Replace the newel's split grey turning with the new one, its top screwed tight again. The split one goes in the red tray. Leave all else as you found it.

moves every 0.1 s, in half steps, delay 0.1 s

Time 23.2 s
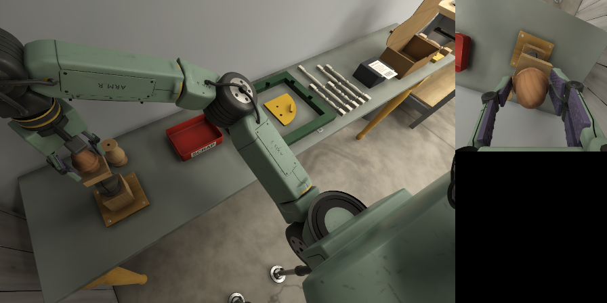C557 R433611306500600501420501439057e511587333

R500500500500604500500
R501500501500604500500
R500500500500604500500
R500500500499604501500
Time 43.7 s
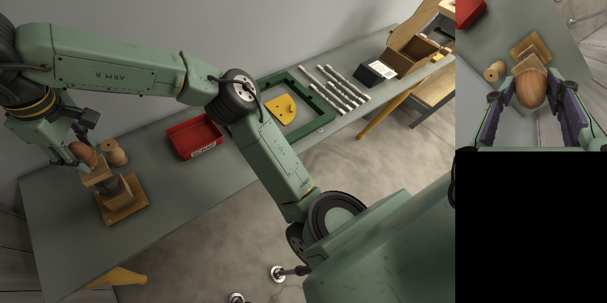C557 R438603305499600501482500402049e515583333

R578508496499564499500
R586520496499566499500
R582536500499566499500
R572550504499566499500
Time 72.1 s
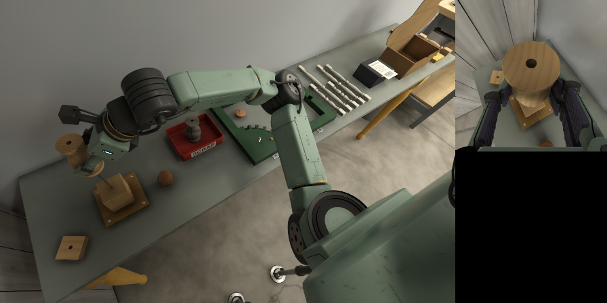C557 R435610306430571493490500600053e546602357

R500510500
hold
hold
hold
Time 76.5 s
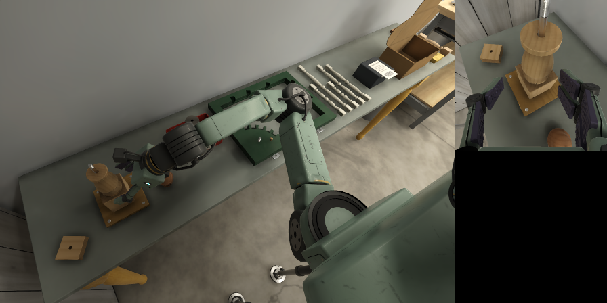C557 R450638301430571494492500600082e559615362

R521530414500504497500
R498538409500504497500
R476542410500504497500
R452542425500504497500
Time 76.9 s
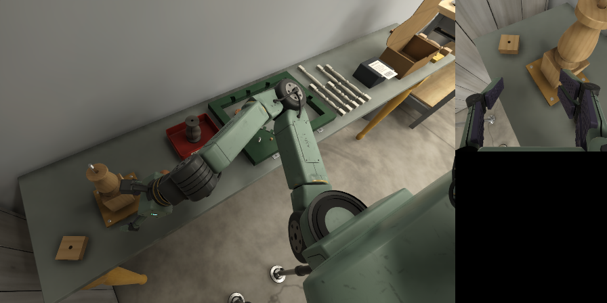C557 R451644284431572496494500600082e543610359

R433544437
R418542450500502497500
R411538463500504497500
R413530477
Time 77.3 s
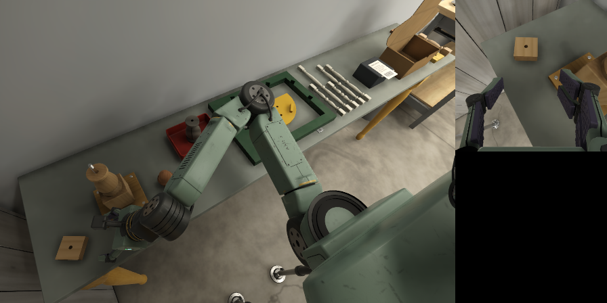C557 R436653272433574498497499600082e521610350

R423524490499502499500
R442516499
R462510503
R480504502
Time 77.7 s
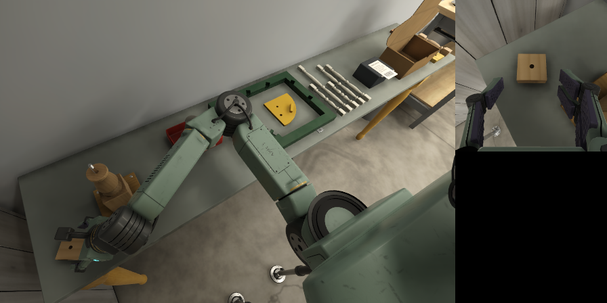C557 R421658269434575499498500600082e513613345

hold
hold
hold
R493508501
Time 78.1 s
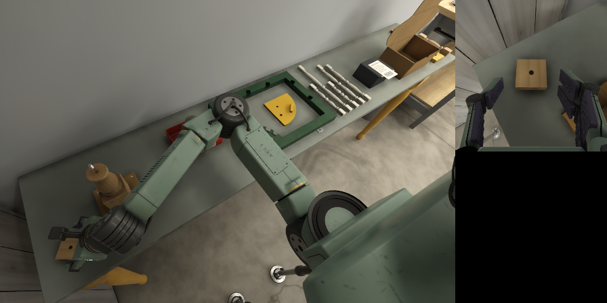C557 R420658270433575499498500600082e512613345

R484518501
R475530499
R469534499
R472532499
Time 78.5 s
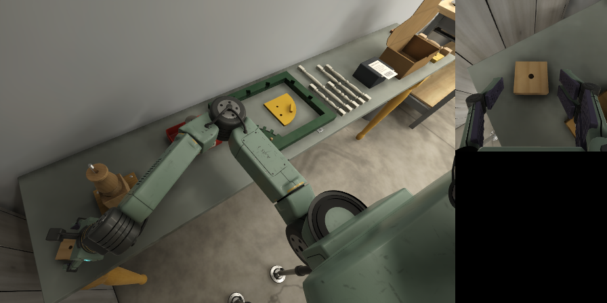C557 R414664270434575499498500600082e510617343

R480522499
R490510501
hold
hold
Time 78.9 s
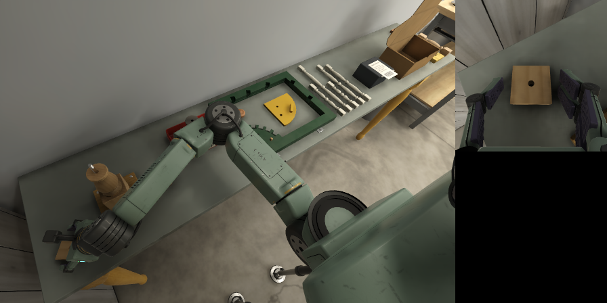C557 R413666270434575499498500600082e508618342

R500500500500500500465
hold
hold
hold
hold
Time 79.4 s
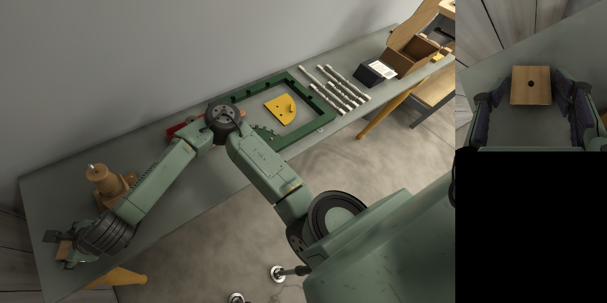C557 R413666270434575499498500600062e508618342

hold
hold
hold
hold
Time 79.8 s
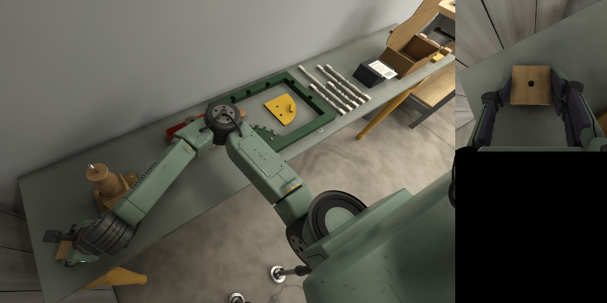C557 R413666270434575499498500600057e508618342

hold
R501486504
R504468510
R504444519500496500500
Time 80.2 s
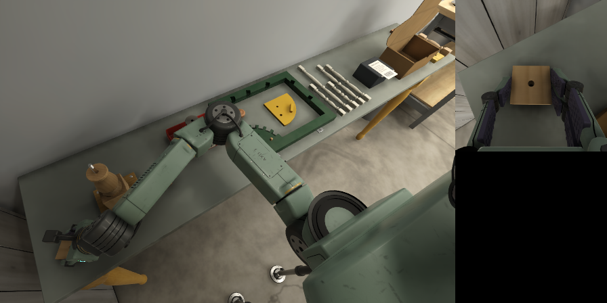C557 R413664270434575499498500600057e509617343

R505424526500494500500
R509406530500492500500
R510396531500492500500
R513392532500488500500
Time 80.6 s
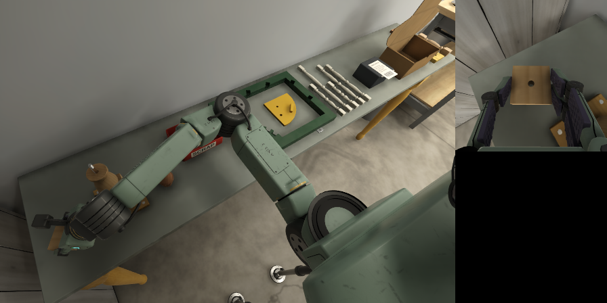C557 R414647276434575496494500600057e516609346

R514396530500484500500
R519396532500480500500
R523394533500478500500
R528402542500474500500
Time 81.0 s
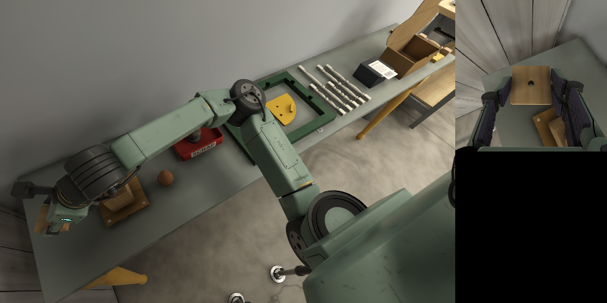C557 R418624282435575487481500598057e524602349

R534412551500470500500
R540430567500468500500
R545448578500468500500
R548474578500470500500
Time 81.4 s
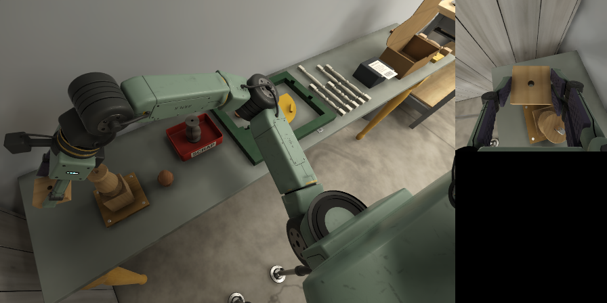C557 R426607294439575474460500592057e533605354

R543498564500474500500
R534514545500482500500
R520520525500490500500
R510514510501494499500
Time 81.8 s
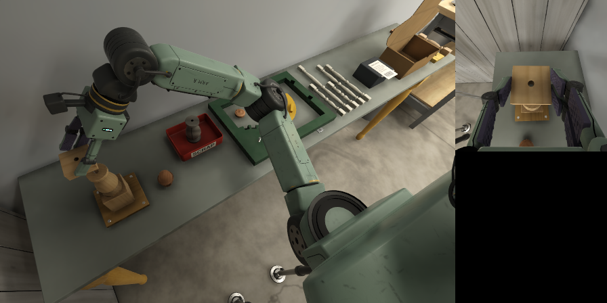C557 R435607306444574464446500584057e539612358

R503506503
hold
hold
hold
R500502500
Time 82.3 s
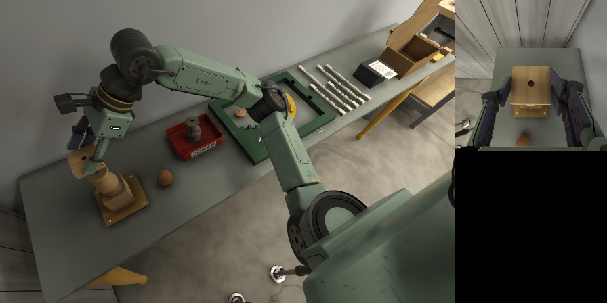C557 R435608307445575463444500583057e539612358

R500506500
R500508500
R500510500e499512501
R500510500
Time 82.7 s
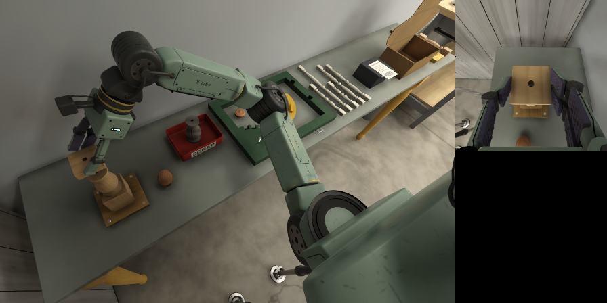C557 R435609307445575463444500583057e539613358

R500512500
R500512500
R500510500
R500510500
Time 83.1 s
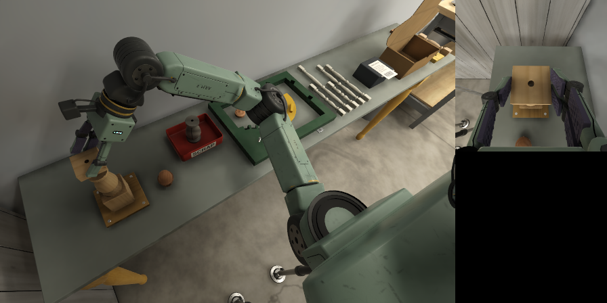C557 R435612307445575463444500583057e539615358

R500510500
R500510500
R500510500
R500512500
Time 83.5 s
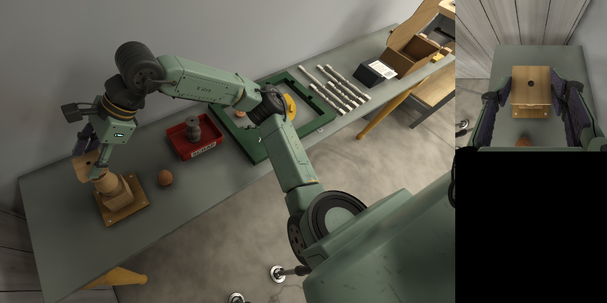C557 R435613307444574463444500583057e540616359

R500516500
R499500501500500500500
R500500500500500497500
hold
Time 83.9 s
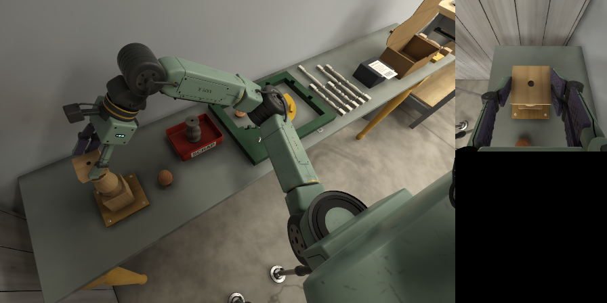C557 R435614307444574463444500583057e540617359

hold
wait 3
R500502500
R500504500
R500506500
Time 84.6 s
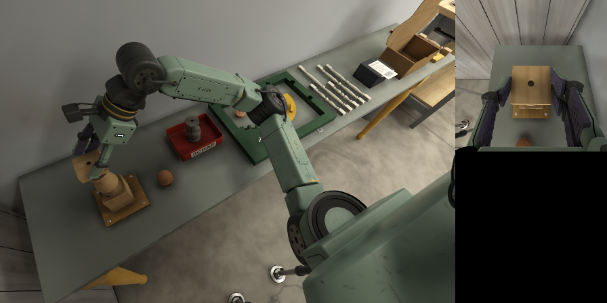C557 R435614307445574463444500583057e540617359

R500510500
R500512500
R500510500
R500510500
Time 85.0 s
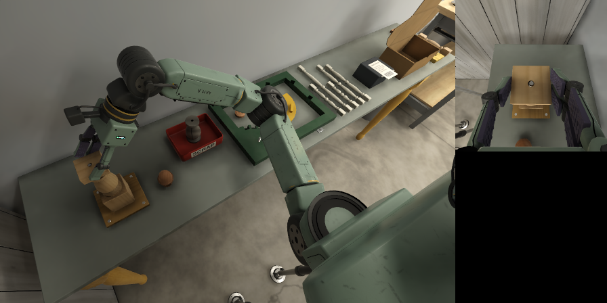C557 R435616307445574463444500583057e540618359

R500512500
R500512500
R500510500
R500508500
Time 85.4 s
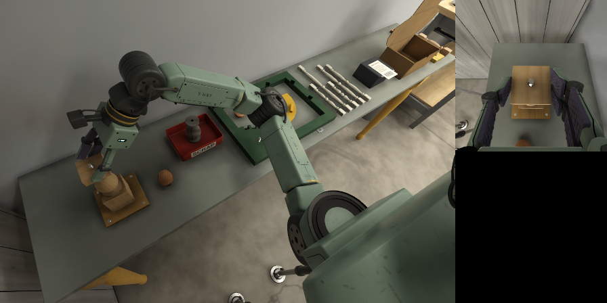C557 R435618307445574463444500583057e541619359

hold
hold
R500502500500500500525
hold
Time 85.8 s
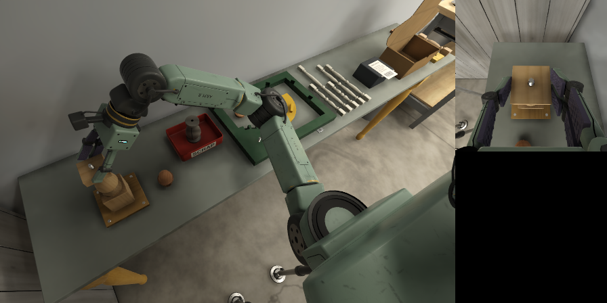C557 R435619307444574463444500583057e541620359

hold
hold
hold
hold
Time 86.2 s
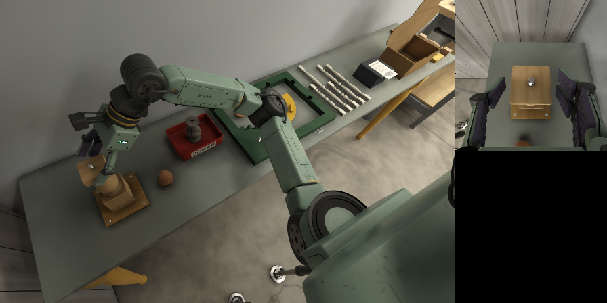C557 R435619307444574463444500583082e541620359

hold
hold
R508498503503496494500
R519498509508492488500
R530506521513488482500
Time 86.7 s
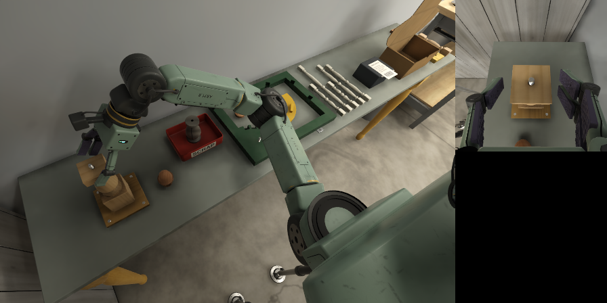C557 R436619307447576463443500582082e541618359

R540518531516484479500
R547538541519480477500
R553556549522478474500
R559570543525478474500
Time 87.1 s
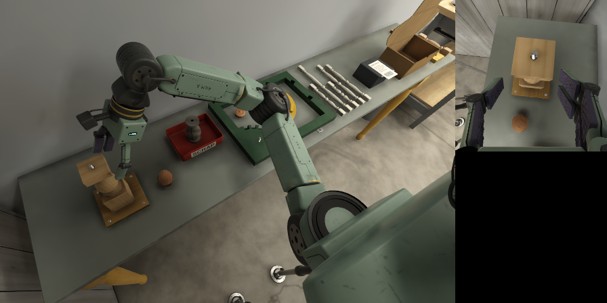C557 R447626316467589469431500573082e543615359

R563574532526478475500
R564576519528478477500
R562572514528478477500e523474501
R551558507526478478500e516458496
